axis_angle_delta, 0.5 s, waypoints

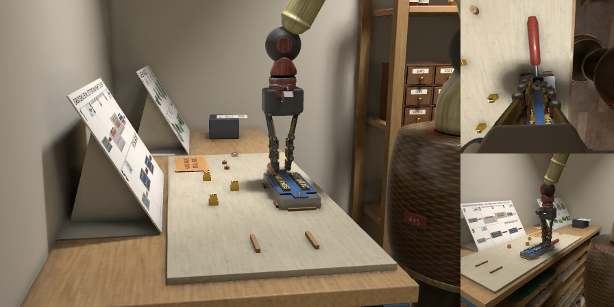R 399 -240 906, 0 0 -100, -91 42 0, 17. Base. Camera 1088 713 1197, -48 -85 -22, -87 50 -1

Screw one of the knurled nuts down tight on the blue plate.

position: 0.0 0.0 -0.2; rotation: 0.00 0.00 -1.00 11.0; gripper: 0.8
base: 0.0 0.0 0.0
